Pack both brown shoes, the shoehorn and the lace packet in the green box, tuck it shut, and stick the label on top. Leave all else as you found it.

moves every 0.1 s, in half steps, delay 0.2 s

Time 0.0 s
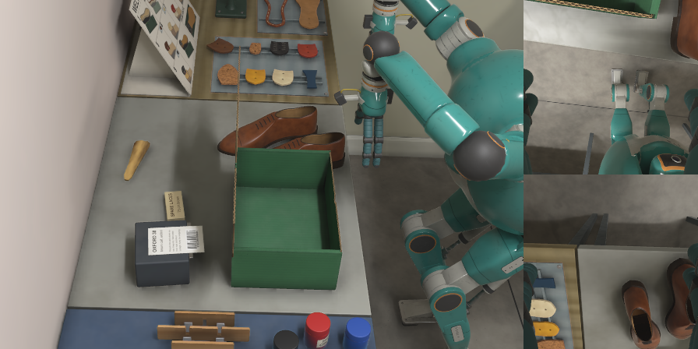C542 R587758649500600499509499400126t500425646i512574647m488574647e591719722 L572759572500600500490500599126t500575645i512426647m488426647e613718512

hold
B501499504
B505497513
B510494525
B514491538
B518489549
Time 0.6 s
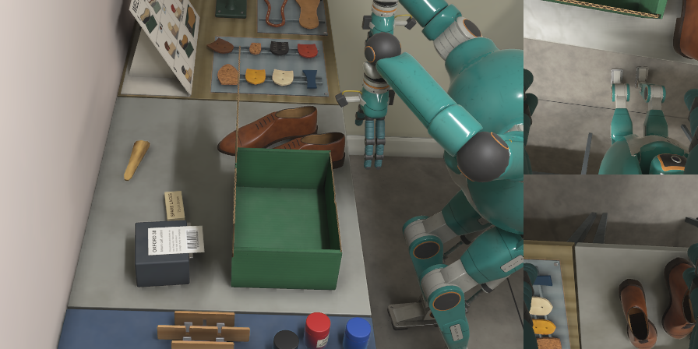C542 R584758647499600499513499401126t500425646i512574647m488574647e585719720 L573759569499600500486499599126t500575645i512426647m488426647e616718511

B522487558
B525485566
B527484571
B528483575
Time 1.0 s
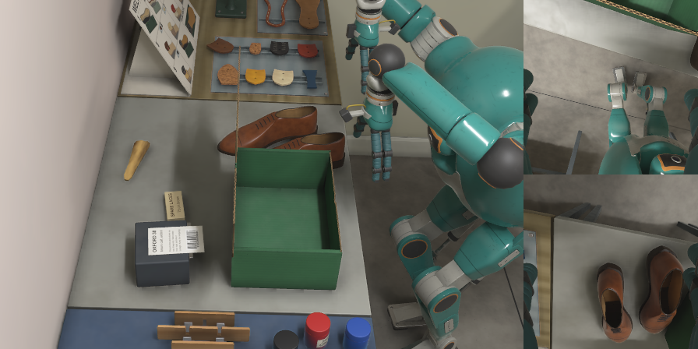C542 R572758635500600499530499405126t500425646i512574647m488574647e560719707 L574759556499600500469499595126t500575645i512426647m488426647e626718507

B528483575
B528484574
B527485569
B524486564
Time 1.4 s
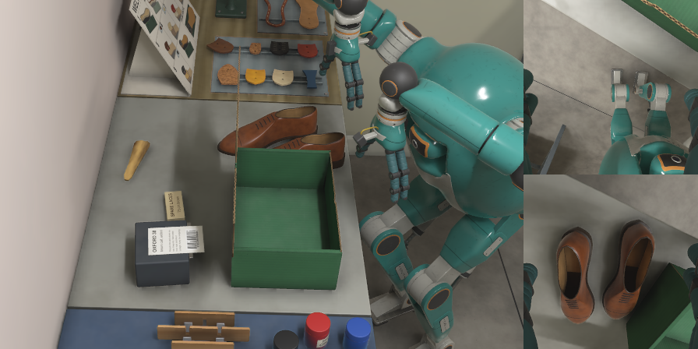C542 R559758616500600499551499414126t500425646i512574647m488574647e531719684 L579759541499600500448499586126t500575645i512426647m488426647e642718504

B521488556
B517490547
B513492535
B508494523
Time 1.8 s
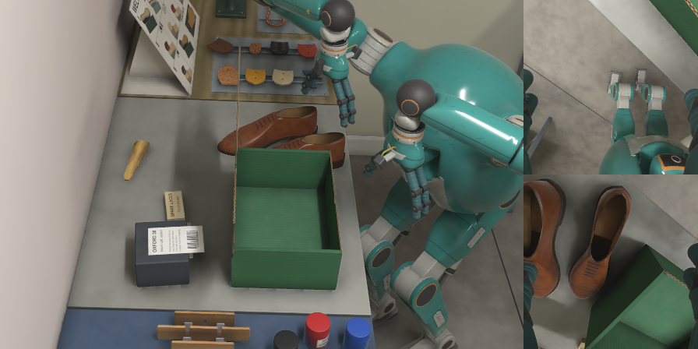C542 R552758600500600499565499424126t500425646i512574647m488574647e513719662 L585759529499600500434499575126t500575645i512426647m488426647e653718504

B503497510
hold
hold
hold
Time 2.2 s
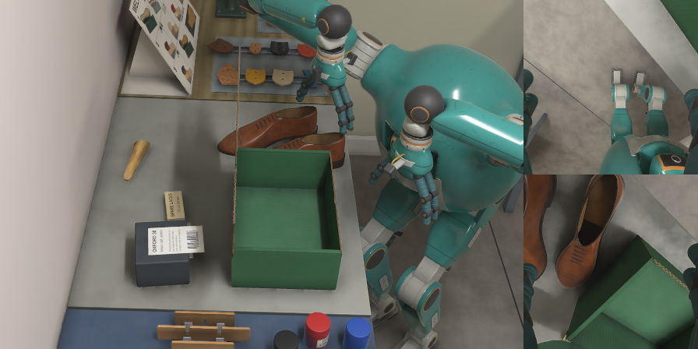C542 R551758596500600499568499427126t500425646i512574647m488574647e510719656 L587759527499600500431499572126t500575645i512426647m488426647e656718505

hold
hold
hold
R497504502499504498500t500502500i500498500m500498500
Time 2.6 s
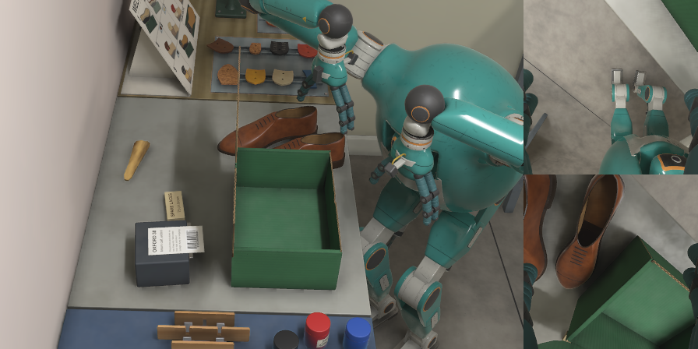C542 R551758596500600499568499427126t500425646i512574647m488574647e510719656 L587759526499600500431500572126t500575645i512426647m488426647e656718505

R492510502496510498500t500511500i500489500m500489500
R489514504496514498500t500512500i500488500m500488500
R487516505496516498500t500511500i500489500m500489500
R482518506495518496500t500508499i500490499m500490499
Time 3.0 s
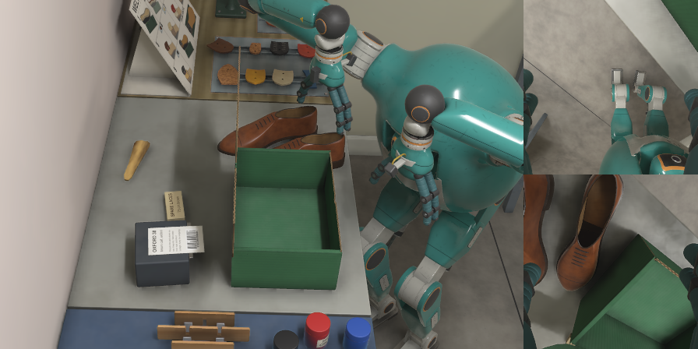C542 R550759596501600497564497424119t500431646i512567647m488567647e509719658 L587759526499600500431500572126t500575645i512426647m488426647e656718505

R481520507493520492500t500506500i500489500m500489500
R479524508491524492500t500505500i500489500m500489500
R477526509491526492500t500506500i500495500m500495500
R475524510492524491500t500507500i500496500m500496500
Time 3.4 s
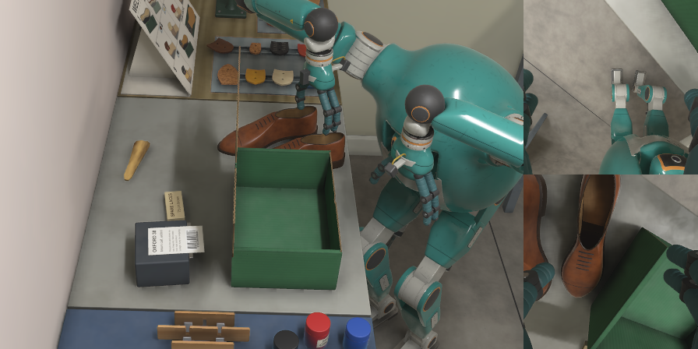C542 R545764598506599491550490414093t500442646i512552647m488552647e507724666 L587759526499600500431499572126t500575645i512426647m488426647e656718505

R474522511492522491500t500504500i500500499m500500499
R475522510491520492500t500503501i500493500m500493500
R477522509492520491500t500500499i500499500m500499500
R481520507492516491500t500502499i500497500m500497500
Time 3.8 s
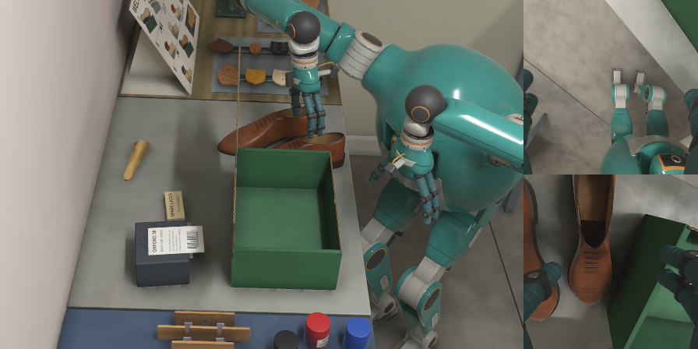C542 R541769599510598485535482408085t500448646i512549646m488549646e506728674 L587759526499600500431499572126t500575645i512426647m488426647e656718505

R484520505494510494500t500512499i500492500m500492500
R492518502498506497500t500502500i500501500m500501500
R497514502498504497500
Rt500496500
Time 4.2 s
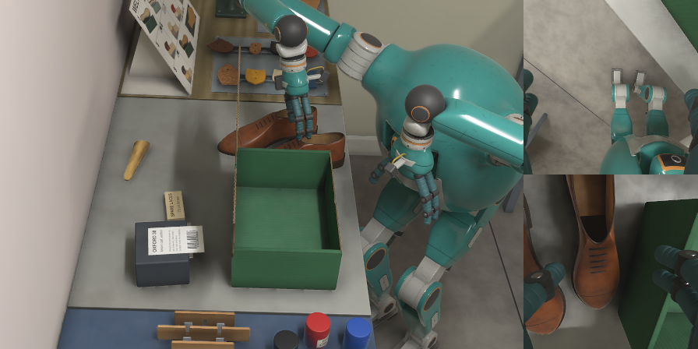C542 R537774601514597479524476406071t500455645i512543647m488543647e507733683 L587759527499600500431499572126t500575645i512426647m488426647e656718505

R500502500
hold
hold
R502524496500498500500t500505500i500496500m500496500
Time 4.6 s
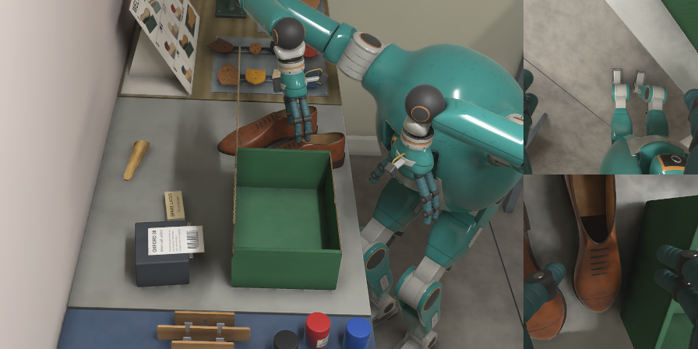C542 R536775601515596478523475406079t500451645i512547647m488547647e507733684 L587759527499600500431500572126t500575645i512426647m488426647e656718505

R504548495t500506500i500495500m500495500
R502566499t500506500
R500572500i500495500m500495500e498512504
R501558502t500504500i500495500m500495500
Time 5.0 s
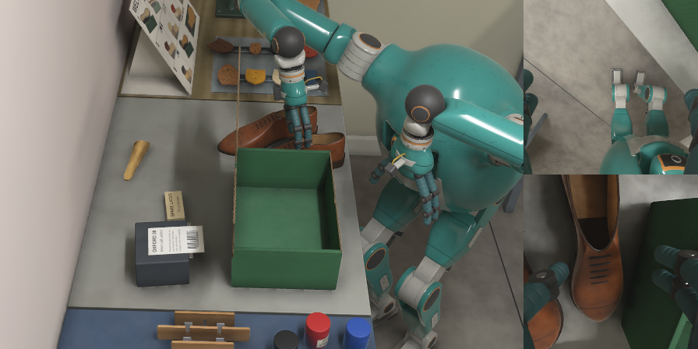C542 R537784600515596478524475406071t500456645i512544647m488544647e506736684 L587759526499600500431500572126t500575645i512426647m488426647e656718505

R501542502t500504500i500495500m500495500
R500522500t500505500i500495500m500495500
Rt500505500i500495500m500495500
R500500500t500505500i500495500m500495500
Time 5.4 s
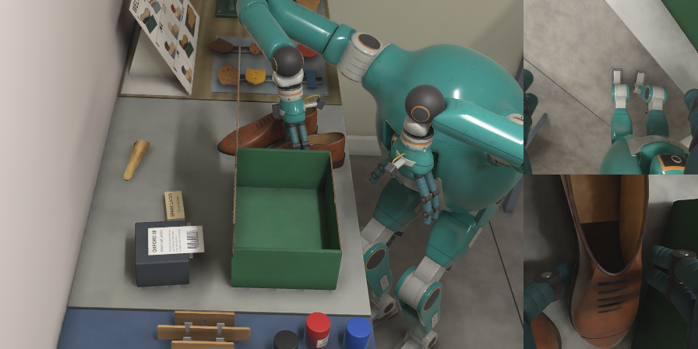C542 R537794600515596478524475406061t500460645i512539647m488539647e506737684 L587759527499600500431500572126t500575645i512426647m488426647e656718505

Rt500505500i500495500m500495500
Rt500505500i500495500m500495500
Rt500501500i500495500m500495500
Rt500499500i500495500m500495500
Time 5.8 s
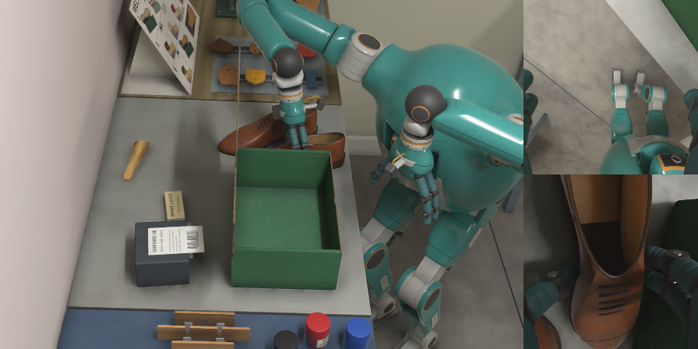C542 R537794600515596478524475406051t500465646i512533647m488533647e506737684 L587759527499600500431500572126t500575645i512426647m488426647e656718505

Ri500495500m500500499
Ri500495500
Ri500495500m500501500
Rt500505499i500497499m500496500
Rt500515497i500490497m500488498
Rt500525493i500483495m500481496
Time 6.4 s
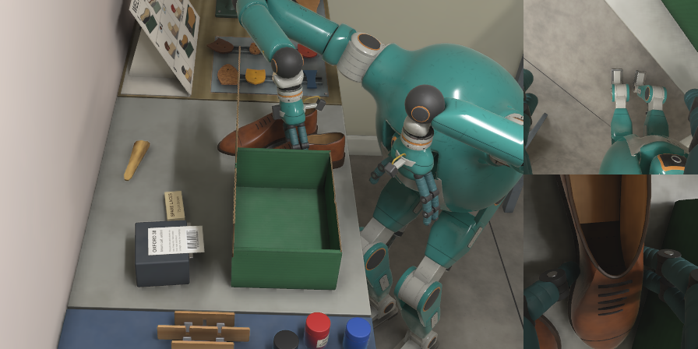C542 R537794600515596478524475406049t500464646i512527647m488533646e506737684 L587759526499600500431500572126t500575645i512426647m488426647e656718505

R500496500t500527492i500481494m500481495
R498476501t500527491i500479493m500479494
R497450499502502499500
R502418496510514494500i500480494
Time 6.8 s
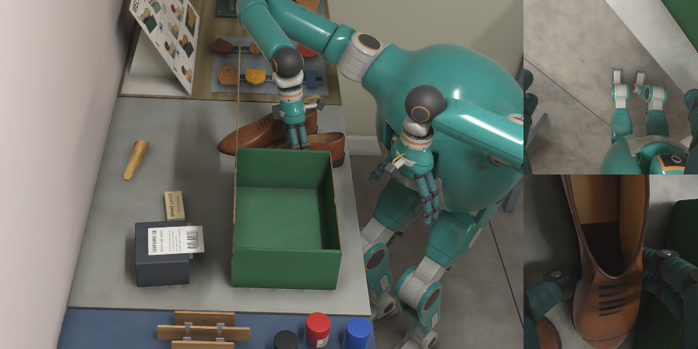C542 R537793600515596478524475406042t500468645i512525646m488529646e506737684 L587759526499600500431500572126t500575645i512426647m488426647e656718505

R507392492524530489500
R511386482535548484500e500450424
R511392471542560485500e504444407
R501412442545566490500e510446386
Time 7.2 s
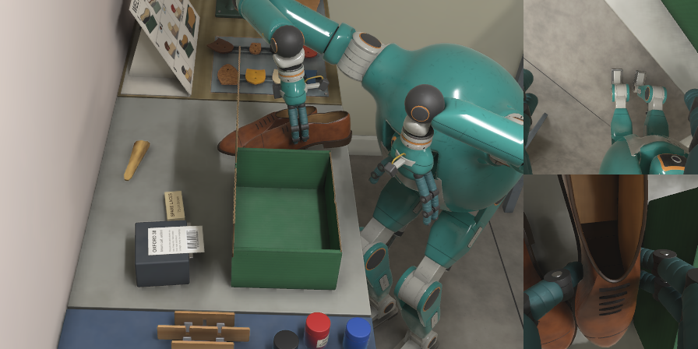C542 R538771599520598490501489401039t500469645i512523646m488527646e506730674 L587759527500600500431500572126t500575645i512426647m488426647e656718505

R490434414545568495500e519452369
R481456391541570499500e531460362
R476472382533570509500e542470365
R472486383522570522500e551474380
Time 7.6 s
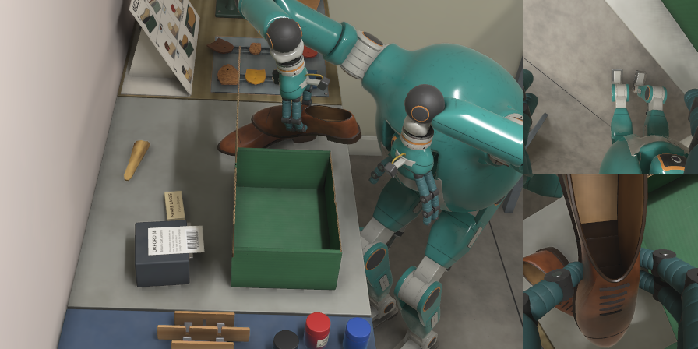C542 R537756582526596511453522415039t500469645i512523646m488527646e510719647 L587759526500600500431500572126t500575645i512426647m488426647e656718505

R467496390510568533500e553478405
R465504403496564541500e549478433
R464510414485560546500e541480458
R466512425476554546500e531480478
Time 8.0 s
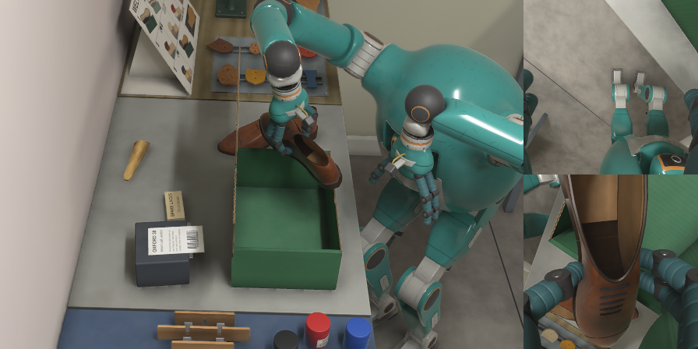C542 R530755558511599510413515452039t500469645i512523646m488527646e522714625 L587759526500600500431500572126t500575645i512426647m488426647e656718505

R468514433470546545500
R473512449472534535500
R481510467479522524500e497504499
R488502484486512512500e493508500
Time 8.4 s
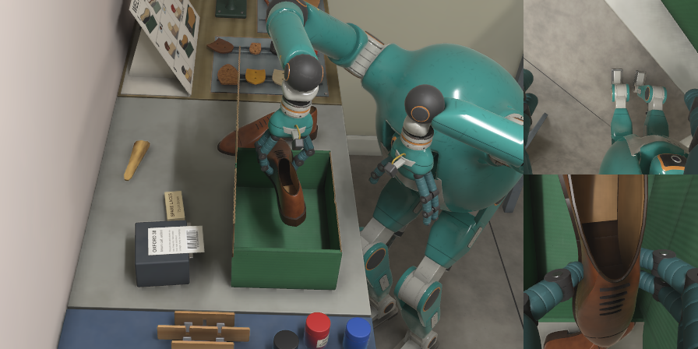C542 R524758543482598494403481486039t500469645i512523646m488526646e527711621 L587759526499600500431500572126t500575645i512426647m488426647e656718505

hold
hold
hold
R489520504502496499500
